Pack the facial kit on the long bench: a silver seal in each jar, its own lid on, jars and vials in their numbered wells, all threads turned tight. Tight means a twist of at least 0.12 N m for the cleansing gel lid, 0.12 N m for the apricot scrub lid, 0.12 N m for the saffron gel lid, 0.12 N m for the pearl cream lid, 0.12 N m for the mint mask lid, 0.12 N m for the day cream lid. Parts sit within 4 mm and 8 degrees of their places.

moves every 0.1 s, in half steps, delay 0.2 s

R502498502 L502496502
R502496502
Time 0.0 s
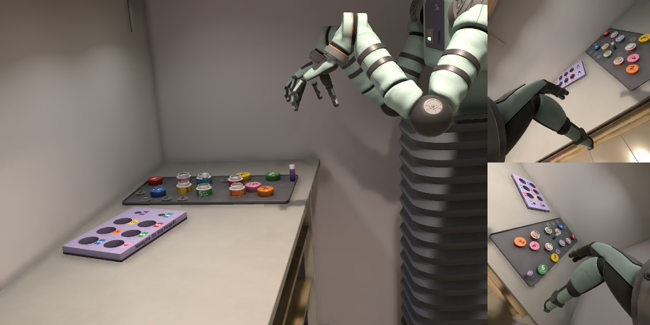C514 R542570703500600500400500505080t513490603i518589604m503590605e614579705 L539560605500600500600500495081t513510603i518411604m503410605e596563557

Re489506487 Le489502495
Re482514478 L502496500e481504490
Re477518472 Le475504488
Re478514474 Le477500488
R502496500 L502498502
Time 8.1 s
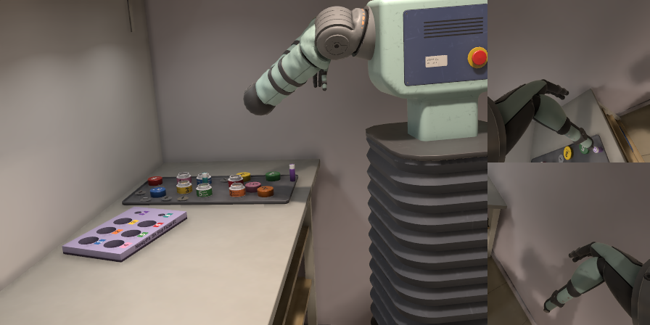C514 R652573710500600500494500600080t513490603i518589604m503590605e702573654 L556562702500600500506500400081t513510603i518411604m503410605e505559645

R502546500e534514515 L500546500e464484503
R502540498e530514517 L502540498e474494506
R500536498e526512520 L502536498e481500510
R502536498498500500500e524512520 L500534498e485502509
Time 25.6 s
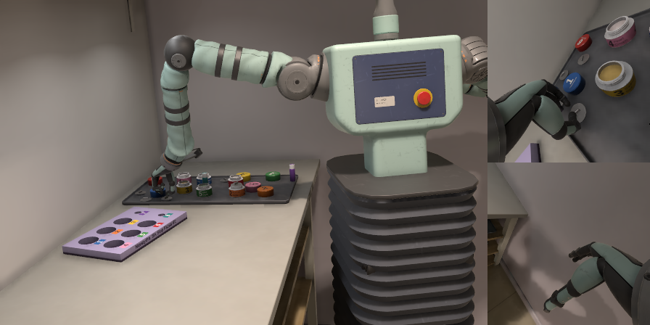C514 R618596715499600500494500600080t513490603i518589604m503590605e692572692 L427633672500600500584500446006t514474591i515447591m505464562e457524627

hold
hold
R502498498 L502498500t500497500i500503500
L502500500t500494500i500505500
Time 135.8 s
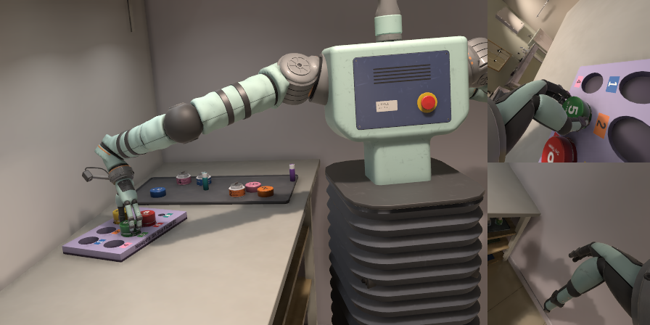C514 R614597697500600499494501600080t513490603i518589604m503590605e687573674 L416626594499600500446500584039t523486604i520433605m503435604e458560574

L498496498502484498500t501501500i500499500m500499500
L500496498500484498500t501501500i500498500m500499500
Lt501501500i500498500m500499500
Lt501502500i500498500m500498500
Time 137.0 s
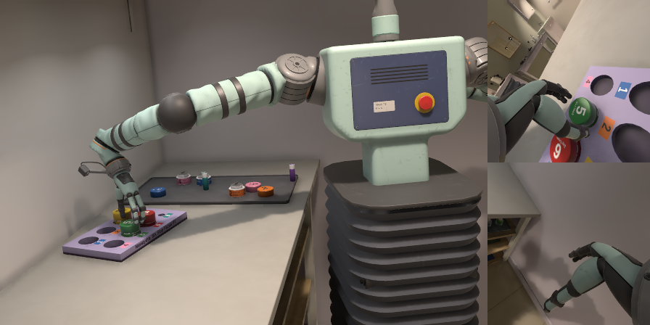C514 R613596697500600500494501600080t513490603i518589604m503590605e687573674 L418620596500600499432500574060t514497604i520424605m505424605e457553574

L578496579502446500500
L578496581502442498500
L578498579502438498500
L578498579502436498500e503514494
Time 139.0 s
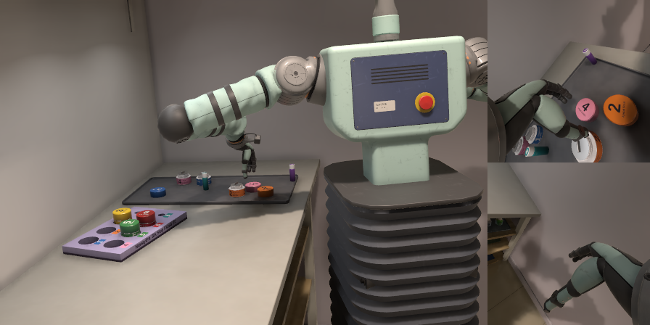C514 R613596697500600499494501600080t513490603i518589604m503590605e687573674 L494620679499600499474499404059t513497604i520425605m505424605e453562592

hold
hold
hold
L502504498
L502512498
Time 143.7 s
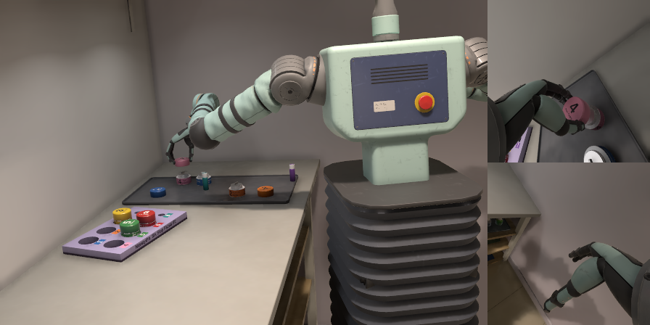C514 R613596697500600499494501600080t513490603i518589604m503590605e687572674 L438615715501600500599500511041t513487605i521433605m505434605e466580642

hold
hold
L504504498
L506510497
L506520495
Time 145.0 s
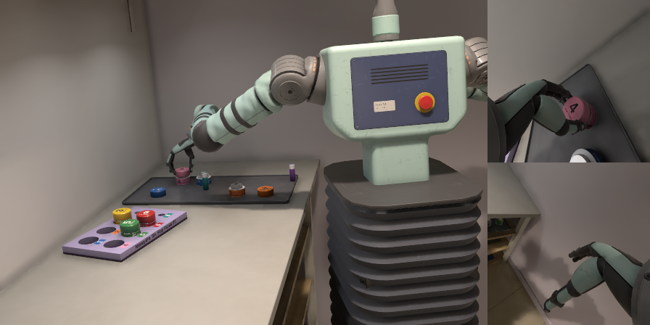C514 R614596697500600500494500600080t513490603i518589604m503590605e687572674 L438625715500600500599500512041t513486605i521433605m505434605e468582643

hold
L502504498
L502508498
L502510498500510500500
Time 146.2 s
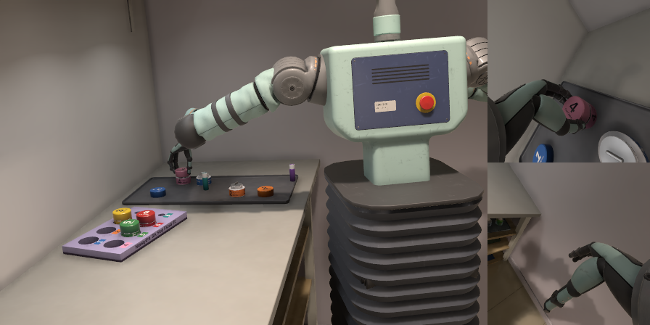C514 R614596697500600500494500600080t513490603i518589604m503590605e687573674 L438625715500600500576500435041t515486605i521433605m505434605e458575627

L498512496500600498500
L496512496500600500500t502461485i498523495
L496512498500596500500
L498512498500574498500
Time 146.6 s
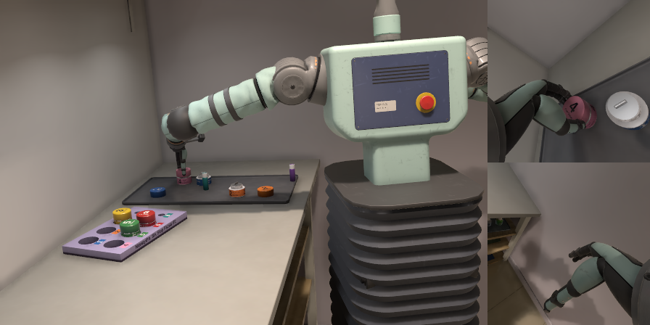C514 R614596697500600500494500600080t513490603i518589604m503590605e687573674 L438625715499600500510500401040t515486605i520432605m505434605e454568621

L500512498500548498500
L500512496498526500500
hold
hold
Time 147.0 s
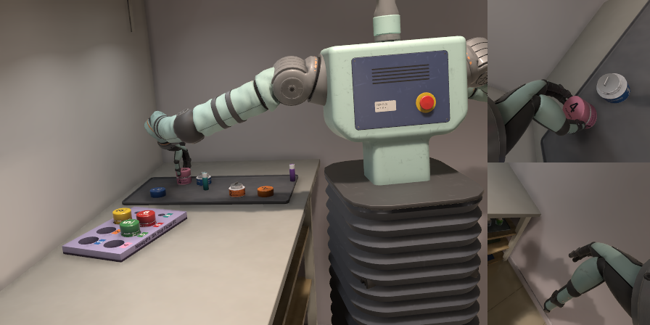C514 R614596697500600500494500600080t513490603i518589604m503590605e687573674 L438625715500600501463501407040t514486604i522433605m505434605e457572629

L500504496
L497492494500498500500
L495466484500488500500t505461485
L493440470500476500500
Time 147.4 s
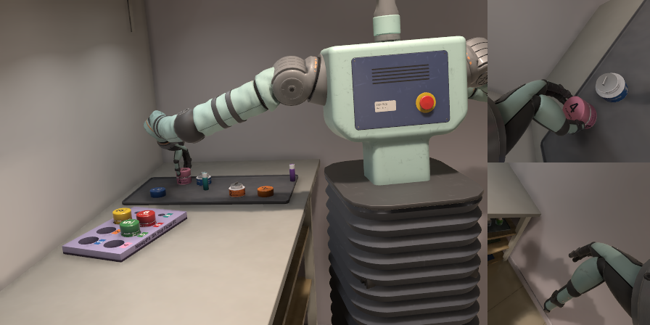C514 R614596697500600499494501600080t513490603i518589604m503590605e687573674 L438625715500600500461500408040t513486604i522433605m505434605e457572630

L493434442500466500500
L488442417500458500500
L483458399500450500500
L484474391500446498500e495420396
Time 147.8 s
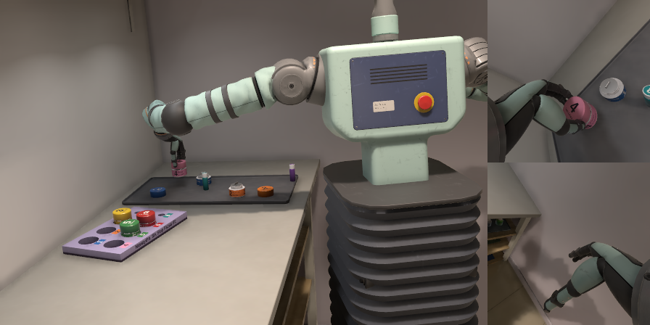C514 R613596697500600499494501600080t513490603i518589604m503590605e687572674 L435614706500600500482500402040t514486605i522433605m506434605e452563617

Re498506500 L484488389500442498500e509450397
L480494387500438500500e519472400
L479494385498438500500e525492401
Re500494502 L477494384498436500500e533514403
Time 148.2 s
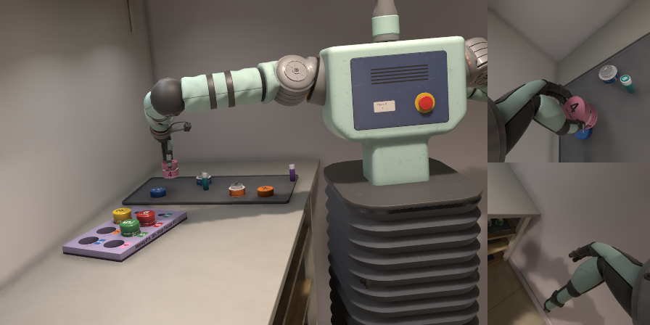C514 R613596697500600499494501600080t513490603i518589604m503590605e687573674 L431610683500600500524500403040t514486605i522433605m505434605e450546593

L473494384500434502500e542542406
L473496384500432502500e550564413
L475498382498434500500e555566425
L475500382498436500500t505461484i496523494e558564436
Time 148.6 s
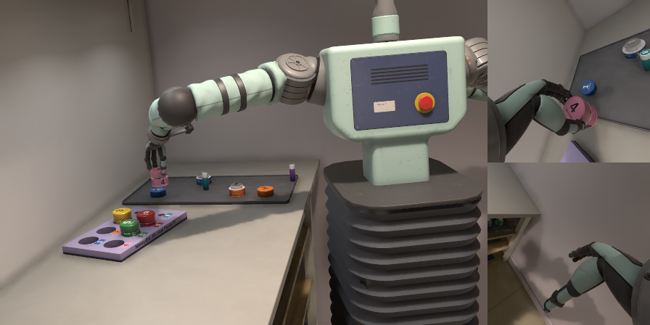C514 R613596697500600499494501600080t513490603i518589604m503590605e687572674 L426609658500600501566501425040t514486605i522433605m505434605e458549572

L475500380498438500500e561562446
L477500380498440500500e558544453
L479500385498448500500e557544463
L482500395498454500500e549534469
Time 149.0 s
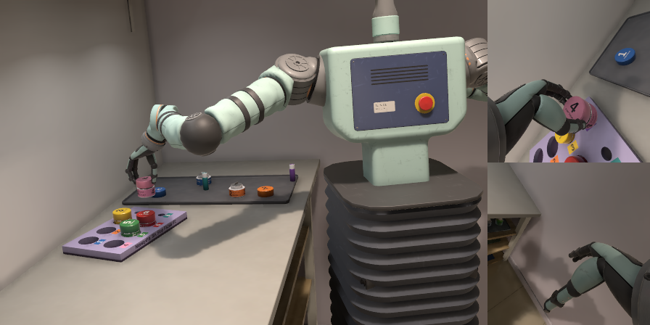C514 R613596697500600499494501600080t513490603i518589604m503590605e687572674 L420609633500600501593501464040t516486604i520433605m505434605e470563556

L486502415498464498500e539532482
L490502437498476498500e532536493
L495502462498486500500e518522498
L498500482498494500500e508510499
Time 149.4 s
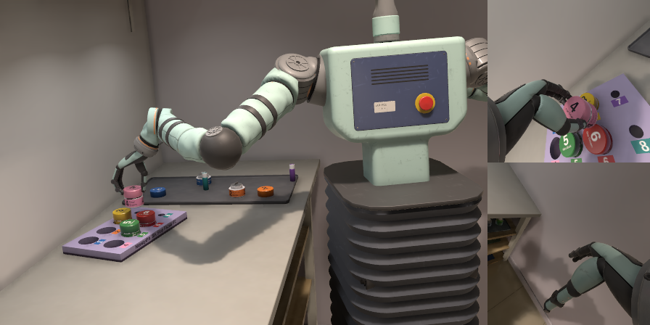C514 R613596697500600500494500600080t513490603i518589604m503590605e687572674 L416609613500600501600500494040t517486604i520432605m505434605e481570549

L501498492t501461485i498523495e502502500
hold
hold
hold
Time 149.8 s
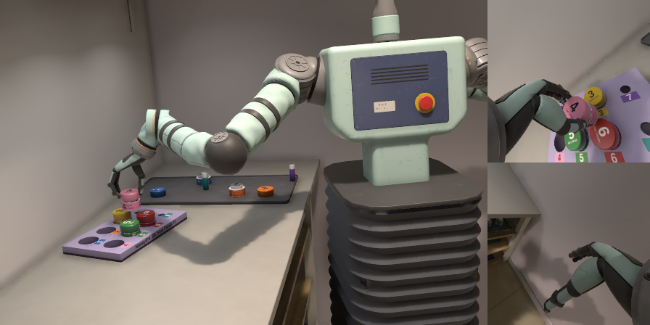C514 R613596697500600499494501600080t513490603i518589604m503590605e687572674 L415609609500600500600500498040t517487604i520432605m505434605e484573549

hold
B496501500
B485504500
B470509500
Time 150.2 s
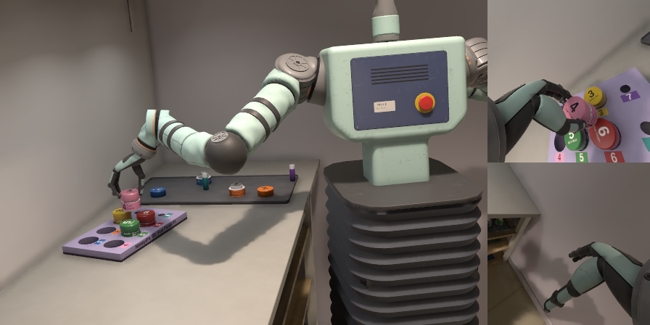C514 R613596697500600499494501600080t513490603i518589604m503590605e687572674 L415609609500600500600500498040t516487604i520433605m505434605e484573549

B458512500
B452514500
Lt500461485 B452514500
B458512500
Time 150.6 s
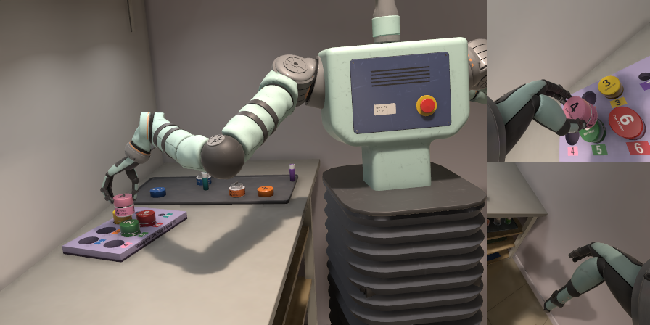C514 R611596683500600499494501600080t513490603i518589604m503590605e685572662 L412609595500600500600500498040t516487604i520433605m505434605e482573536

B471509500
B487504500
hold
hold
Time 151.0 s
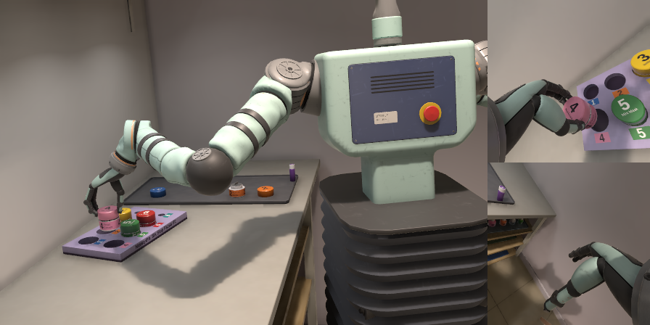C514 R606595664500600500494500600080t513490603i518589604m503590605e680572644 L408609576500600501600500498040t514486604i520433605m505434605e477573519

hold
hold
hold
hold
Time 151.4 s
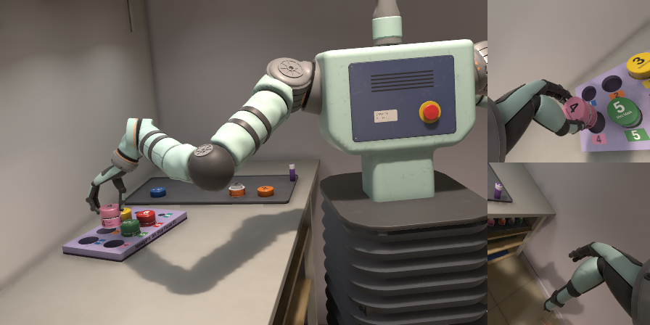C514 R607597667500600499494501600080t513490603i518589604m503590605e680572643 L409609579500600500600500498040t514486604i520433605m505434605e477573518

hold
L502496502
hold
Lt504461485m500520493
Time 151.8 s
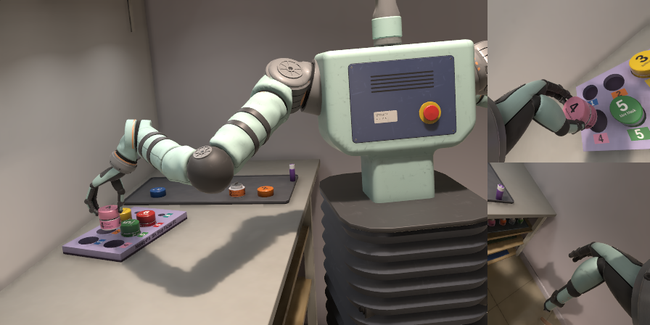C514 R606596666500600500494500600080t513490603i518589604m503590605e680572643 L408609578500600500600500498040t514486604i520433605m505434605e477573518

hold
hold
L502500498500494500500
L504504500500484500500
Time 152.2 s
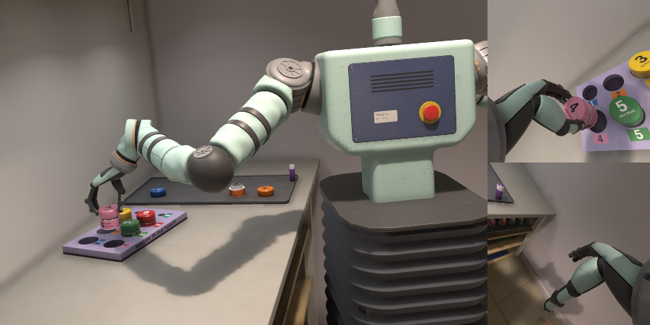C514 R607596666500600499494501600080t513490603i518589604m503590605e680572643 L408609578500600500600500498040t514486604i521433605m505434605e477573518

L504512500500464500500
L504522498500440500500
L502530500500428500500
L500532500500424500500
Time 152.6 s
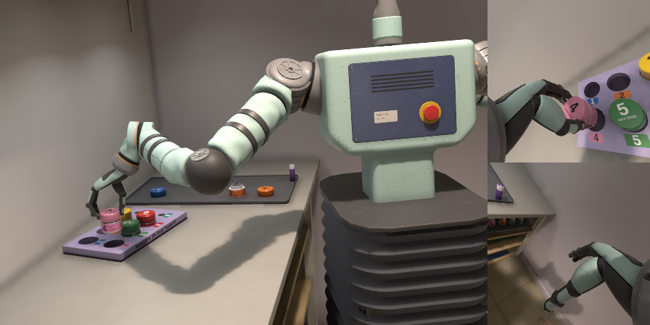C514 R607596666500600500494500600080t513490603i518589604m503590605e680572643 L409612578500600500598500519040t514486604i521433605m505434605e475575520

L500530500498448502500
L502530500498478502500
L504526498500494500500
L504520498
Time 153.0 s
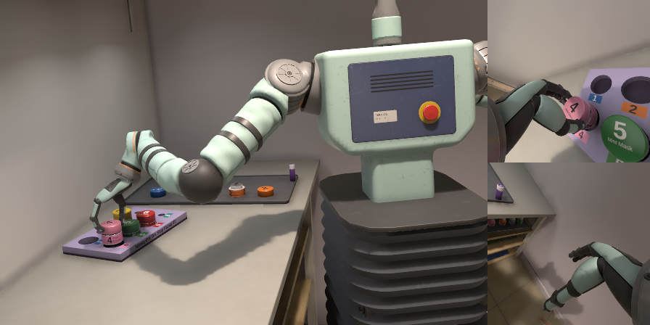C514 R606596666500600499494501600080t513490603i518589604m503590605e680572643 L409620578500600500581501559040t514486604i521433605m505434605e470582530

L502512498
L502504498
L502500498
hold
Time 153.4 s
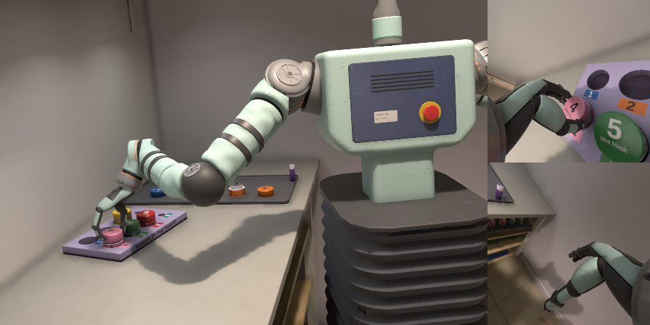C514 R607596666500600500494501600080t513490603i518589604m503590605e680572643 L409624578500600500580500560040t514486604i521433605m505434605e471584531

hold
L502508498
L502516498
L502518498500510500500
L500518498500524498500
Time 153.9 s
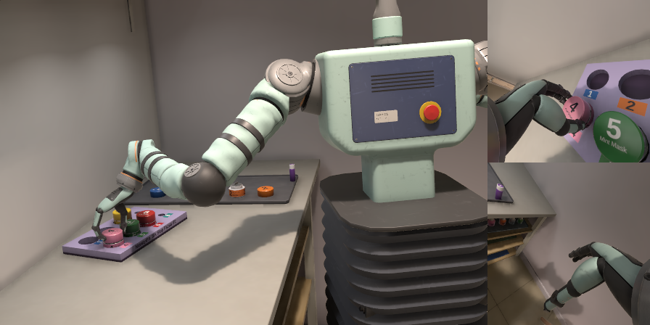C514 R607596666500600499494501600080t513490603i518589604m503590605e680572643 L409625578499600500580501560040t515486604i521433605m505434605e471584531

L500520496500552496500
L500520496500580496500
L500520496502596498500
L500520496502604498500e531450447
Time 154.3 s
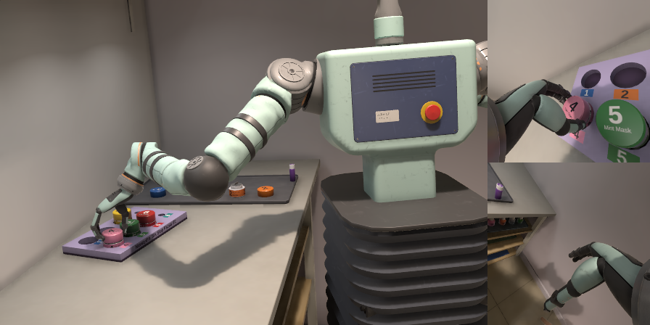C514 R607597666500600499494501600080t513490603i518589604m503590605e680572643 L409625578499600499594501534040t515486604i521432605m505434605e473580526

L500520496500606496500e531484469
L500520496500604496500e531516487
L500522496500606498500e508510499
L500522496500604500500e483496510
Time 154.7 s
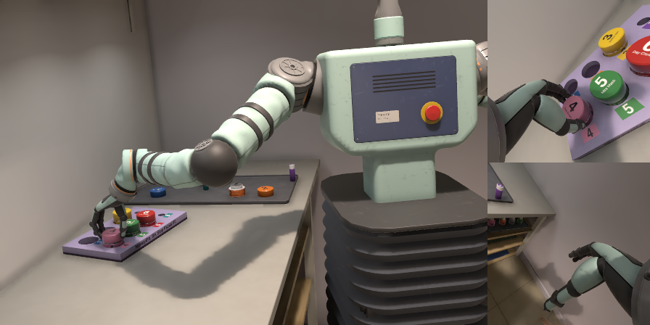C514 R607596666500600500494500600080t513490603i518589604m503590605e680572643 L409625578500600499591499459040t515485604i520432605m505433605e478570515

L500520496500604498500e470506525
L498520496500606498500e458518542
L498520498500606498500e447518555
L498520498498606498500
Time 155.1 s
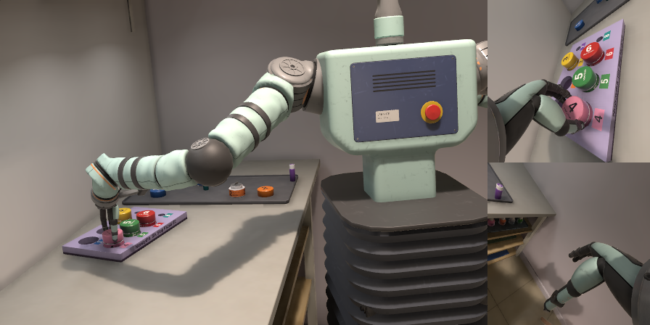C514 R607596666500600499494500600080t513490603i518589604m503590605e680572643 L408625578500600500535500406040t513485604i520432605m505433604e476569517

L498520498498606498500
L500520498498604500500
L500520498498606500500
L500518498498606498500
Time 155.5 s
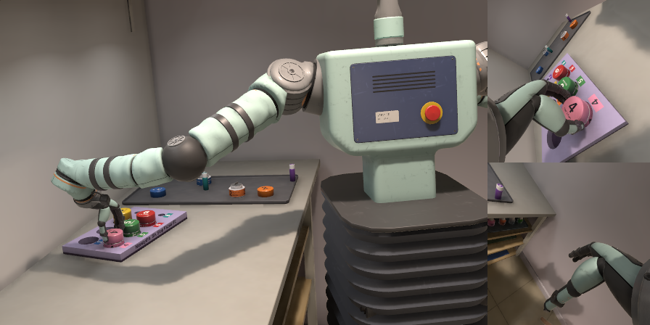C514 R607596666500600500494500600080t513490603i518589604m503590605e680572643 L408625578500600501457501410041t512486604i520432605m505433604e462570531

L500518498498606498500
L500518498498604500500
L500518498498604500500
L500518498498606500500e486492539
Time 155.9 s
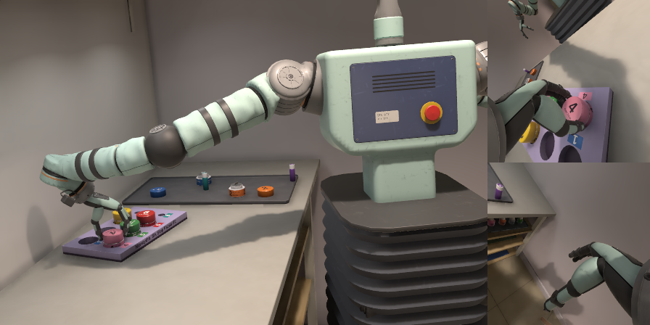C514 R607596666500600499494501600080t513490603i518589604m503590605e680572643 L408625579500600501405500468041t513487604i520433605m505434604e451567549

L500518496498606500500e490484519
L500518496498604498500e496486504
L500518496500604498500e499486490
L499518494500600498500e506500477
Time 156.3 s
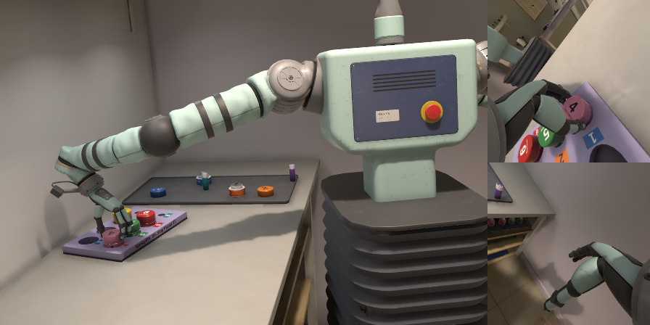C514 R607596666500600499494501600080t513490603i518589604m503590605e680572643 L409626579499600500411499545041t516487604i520433605m505435604e447563557

L498518496500578498500
L496518496500552498500
L496518496502528498500
hold
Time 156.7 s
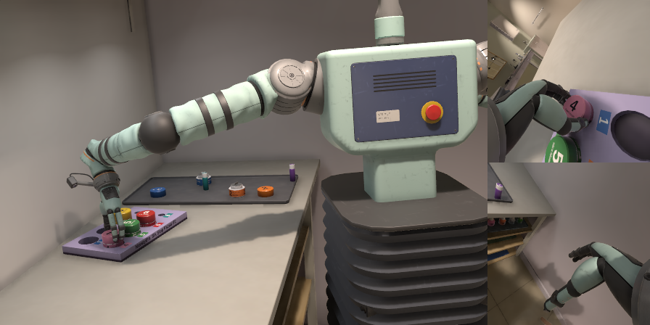C514 R608596666500600499494501600080t513490603i518589604m503590605e680572643 L409626579499600499455500589040t521487604i519433605m504436604e448560553

hold
L496506496500496500500t498470491i499517497m501513497
L498498496500488500500t498489498i500506499m500505499
L498496496500484498500t501500500i500499500m500499500
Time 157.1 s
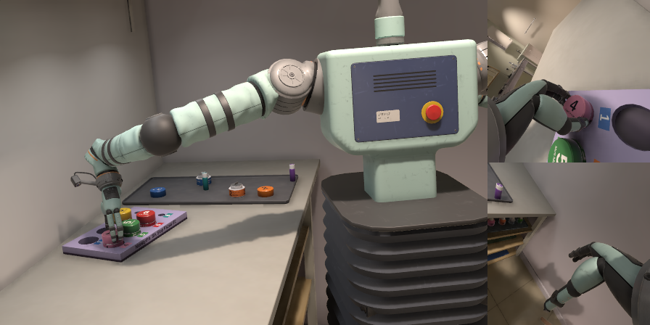C514 R607596666500600499494501600080t513490603i518589604m503590605e680572643 L409625579500600500461500592040t522487604i519433605m504436604e448561551

L500496498502484500500t501501500i500499500
L502496498502490500500t502501500i500498500m500499500
L502496498500496500500t502501500i500498500m500498500
L502494498t500505500i500495500m500494500
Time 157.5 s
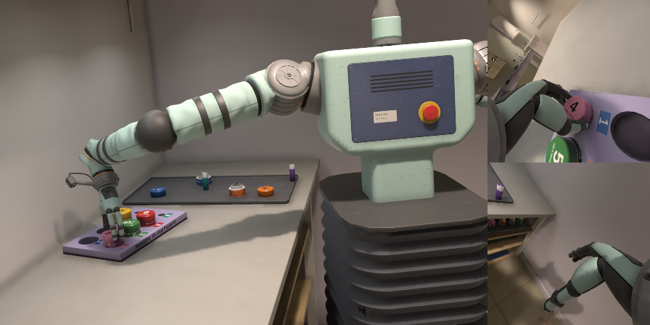C514 R606596666500600499494501600080t513490603i518589604m503590605e680572643 L409625579500600500451500587045t520490604i519431605m504434604e448559552

L502492498t496510500i500492500m501489500
L502486500t494507500i501494500m501492500
L504478502t494503500i501499500m501497500
L515460509t495499500m501500501
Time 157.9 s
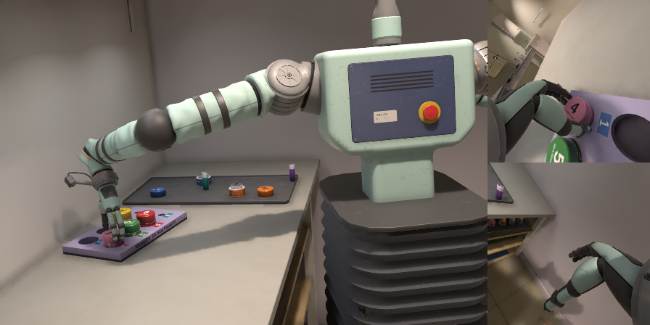C514 R606596666500600499494501600080t513490603i518589604m503590605e680572643 L409624579500600500450500586059t519496604i519424605m504426605e447558552

L528448522
L555458547
L579478569
L589492578
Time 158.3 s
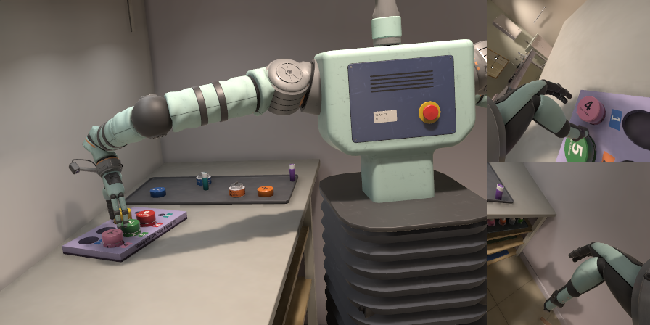C514 R606596666500600500494500600080t513490603i518589604m503590605e680572643 L413616583499600500450500587060t513497604i520424605m505425605e447550551

L592496580
L590496580502498498500e488492549
L590496580502492498500e489498555
L589496578502468498500
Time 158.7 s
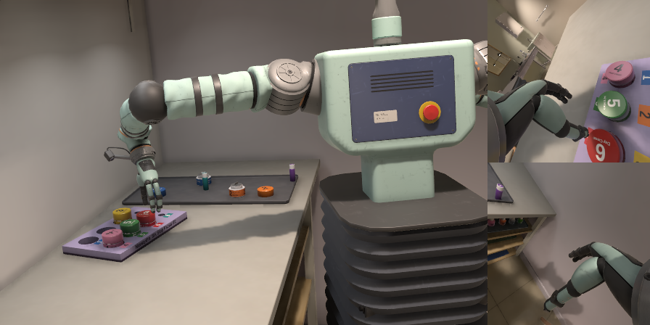C514 R607596666500600499494501600080t513490603i518589604m503590605e680572643 L432615600499600499450500587060t513497604i520425605m505425605e444544558

L585496575502442500500
L579496571502424500500
L574498568504416498500
L572498564504412498500
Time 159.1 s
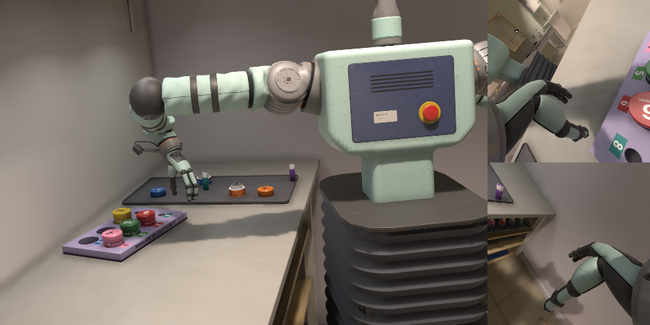C514 R607596666500600499494501600080t513490603i518589604m503590605e680572643 L451615617499600499426500568060t513497604i520425605m505425605e443543569

L572496562502408500500
L570496560502406500500
L568498560504406500500
L566498560504406500500
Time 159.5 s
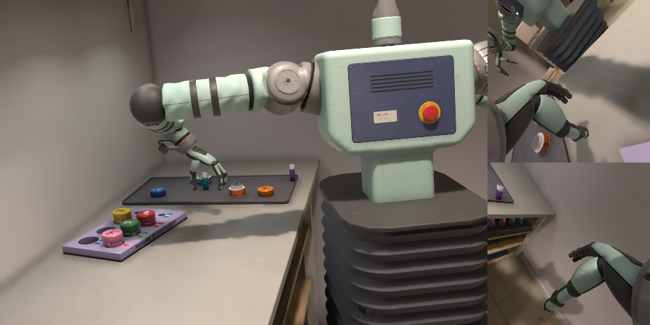C514 R606596666500600500494500600080t513490603i518589604m503590605e680572643 L467615631499600499400499507059t513497604i520425605m505425605e443546569

L564496558504408498500
L557496551504420498500
L550498544504434500500e499440552
L546498540502442500500e497452553
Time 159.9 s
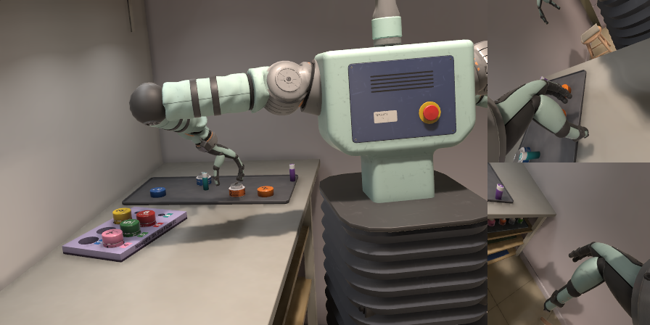C514 R607596666500600500494501600080t513490603i518589604m503590605e680572643 L480615644499600498419498442059t513497604i520425605m505425605e443546567

L548498538502442498500e496544524
L552498543504438500500e503634508
L553502549504432502500e515654529
L555506555504430500500e534648561
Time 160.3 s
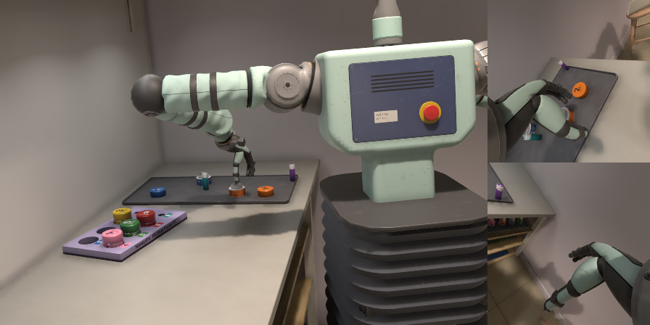C514 R607597666500600499494501600080t513490603i518589604m503590605e680572643 L491616653500600498453498412059t513497604i520425605m505425605e442542575

L557514555502434500500
L548516542502450500500
L530518525502468502500
L515514509502484502500
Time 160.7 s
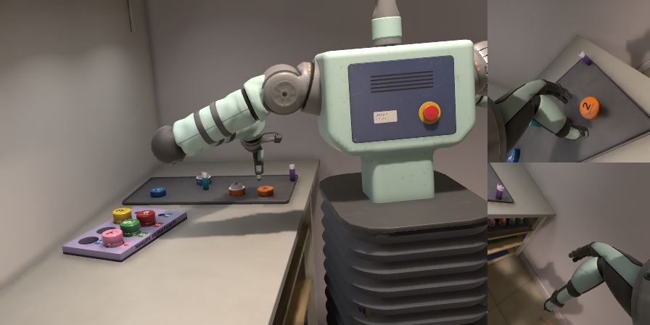C514 R606596666500600500494501600080t513490603i518589604m503590605e680573643 L503618664500600499501499400059t513497604i520425605m505425605e449574586

L504506498500492500500
hold
hold
hold
